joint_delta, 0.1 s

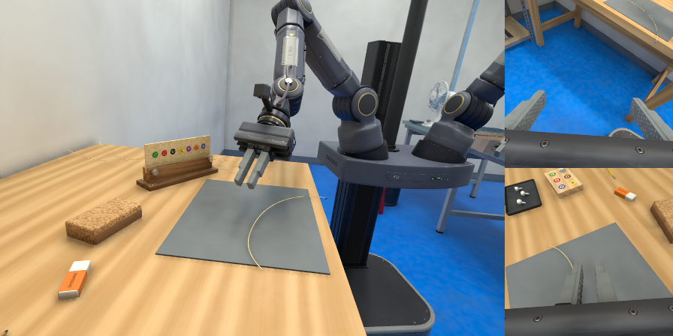R joints 76 27 40 106 -136 17 -76, 472 -582 893, 65 -41 -64, -54 -84 0, 15. L joints -1 17 -5 128 66 35 57, 408 76 937, 32 -73 -60, -88 -46 10, 110. Torso joints 462. Camera 963 -636 1077, -94 12 -31, 11 99 7

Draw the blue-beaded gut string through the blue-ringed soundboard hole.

R474494469491528482477500 L500501500499500500500500
